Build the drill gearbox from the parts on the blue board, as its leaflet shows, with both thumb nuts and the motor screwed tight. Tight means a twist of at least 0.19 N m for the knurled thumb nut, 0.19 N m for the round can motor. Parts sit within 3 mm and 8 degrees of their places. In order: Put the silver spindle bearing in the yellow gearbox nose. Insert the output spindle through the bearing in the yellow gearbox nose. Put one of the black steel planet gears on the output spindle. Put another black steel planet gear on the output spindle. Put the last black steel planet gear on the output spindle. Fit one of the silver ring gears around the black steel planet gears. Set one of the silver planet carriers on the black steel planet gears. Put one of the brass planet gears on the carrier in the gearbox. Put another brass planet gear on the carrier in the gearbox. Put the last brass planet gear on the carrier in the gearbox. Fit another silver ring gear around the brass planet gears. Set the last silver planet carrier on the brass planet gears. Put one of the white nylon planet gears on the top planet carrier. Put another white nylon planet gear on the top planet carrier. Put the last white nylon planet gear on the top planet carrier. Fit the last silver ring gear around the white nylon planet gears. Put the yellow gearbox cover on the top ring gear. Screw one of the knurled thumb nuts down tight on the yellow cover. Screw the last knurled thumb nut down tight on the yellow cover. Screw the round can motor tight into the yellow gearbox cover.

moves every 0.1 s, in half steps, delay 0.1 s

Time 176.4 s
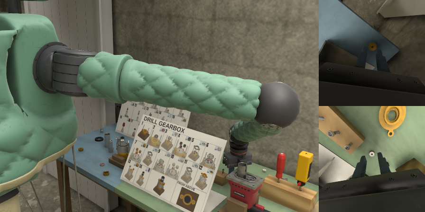C518 R583681552500600500595500531031e572559443 L446678731500600500531500595024e336588677

R498524501e507510531
R498512497e504510523
hold
hold
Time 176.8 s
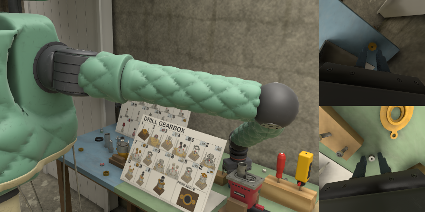C518 R583687552500600500595500531031e573560446 L446678731500600500531500595024e336588677

R497496499
R497496499499500498469
hold
R497496499500500500500
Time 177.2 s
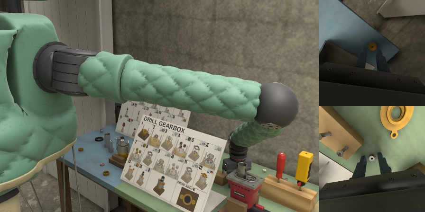C518 R583686552500600500595500531031e573560446 L446678731500600500531500595024e336588677

hold
hold
hold
hold
